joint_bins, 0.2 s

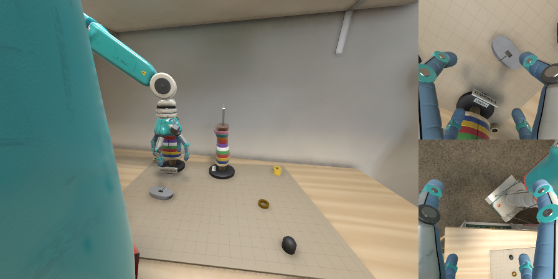R joints 131 62 -91 98 -37 115 151, 312 -221 510, -28 -20 -94, -9 98 -19, 126, tips 0 -73 123, 72 0 123, 0 72 123, -72 0 123. L joints 39 113 -69 125 -87 54 -116, 264 503 138, -1 0 -100, -78 -63 1, 98, tips 0 56 123, 56 0 123, 0 -55 124, -56 0 123. Torso joints 516. Base. Head 56 18. Camera 129 77 334, 54 78 -31, 82 -57 0

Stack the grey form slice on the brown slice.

128 128 128 128 128 128 128 255 128 128 128 128 128 128 128 128 128 128 128 128 109 125 114 133 100 99 135 199 128 128 128 128 128 128 128 128 128 128 128 128 128 128 128 128 128 128
